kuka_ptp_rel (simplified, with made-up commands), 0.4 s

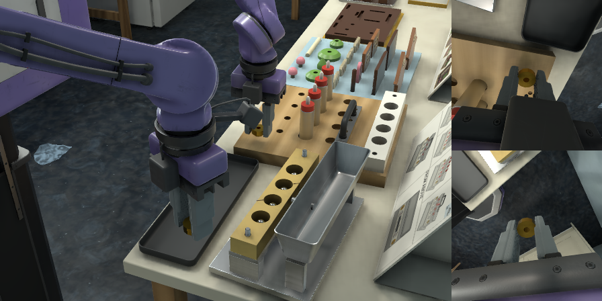R joints 125 17 49 92 105 76 -42, 518 -76 197, 0 0 -100, 96 -28 0, 26. L joints 147 32 -8 128 111 28 130, 366 337 64, 0 0 -100, -98 -21 0, 27. Torso joints 817. Base. Camera 901 -550 724, -47 68 -57, 83 55 -3

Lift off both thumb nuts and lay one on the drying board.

R: PTP_REL {A1 -0.06, A2 -0.05, A3 0.00, A4 -0.12, A5 0.01, A6 0.03, A7 -0.06}
R: GRIP(0.0)
L: PTP_REL {A1 -3.41, A2 -0.66, A3 0.51, A4 -1.18, A5 -0.84, A6 -2.53, A7 2.35}
L: GRIP(0.0)
